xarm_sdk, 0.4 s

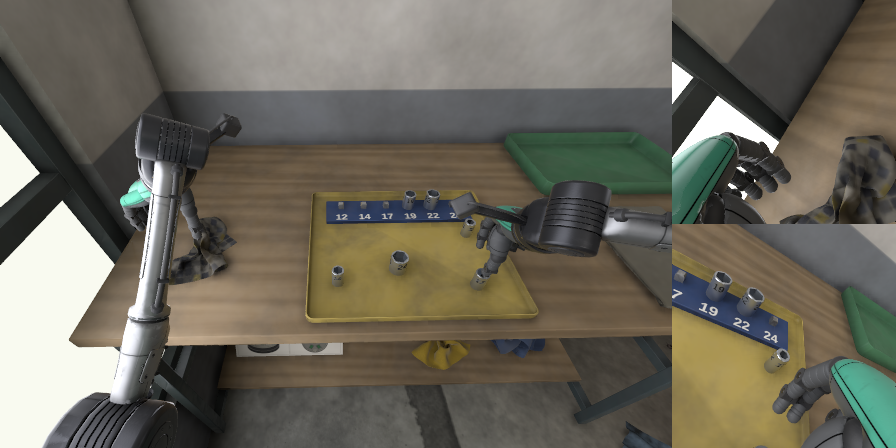R 460 -265 79, 3 0 -100, 95 -31 2, 45, tips 15 17 124, 23 76 126, 6 77 125, -10 40 66, -22 39 60. L 507 264 114, 0 1 -100, -50 -87 -1, 60, tips 15 -9 124, 21 -84 126, 4 -85 125, -12 -85 122, -28 -87 109. Base. Head -1 39. Camera 127 -1 487, 71 -1 -70, -1 -100 0
right.set_servo_cartesian([460.2, -265.1, 79.2, 178.6, -0.7, 72.0])
right.set_gripper_position(396)
right.move_thumb(14.7, 16.7, 124.2)
right.move_index(23.4, 76.1, 125.6)
right.move_middle(5.8, 76.7, 125.2)
right.move_ring(-9.7, 40.1, 65.9)
right.move_little(-21.6, 39.0, 59.7)
left.set_servo_cartesian([507.2, 264.4, 114.1, -179.7, 0.4, -30.1])
left.set_gripper_position(533)
left.move_thumb(15.0, -9.2, 124.1)
left.move_index(21.2, -84.2, 125.5)
left.move_middle(4.4, -84.6, 125.5)
left.move_ring(-12.5, -85.0, 121.7)
left.move_little(-28.0, -87.3, 109.0)
base.move(0.0, 0.0, 0.0)
head.move(-0.7, 39.0)

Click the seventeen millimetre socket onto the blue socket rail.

right.set_servo_cartesian([451.3, -267.7, 73.3, 179.1, -0.5, 71.0])
right.set_gripper_position(397)
right.move_thumb(14.7, 16.4, 124.7)
right.move_index(23.4, 76.0, 125.6)
right.move_ring(-9.7, 40.3, 65.9)
right.move_little(-21.4, 39.0, 59.7)
left.set_servo_cartesian([507.3, 264.4, 114.1, -179.7, 0.4, -30.1])
left.move_thumb(15.2, -9.2, 124.3)
left.move_index(21.3, -84.6, 125.4)
left.move_middle(3.6, -83.8, 125.6)
left.move_ring(-12.1, -85.2, 121.2)
left.move_little(-27.9, -87.4, 108.9)
head.move(-0.7, 38.8)
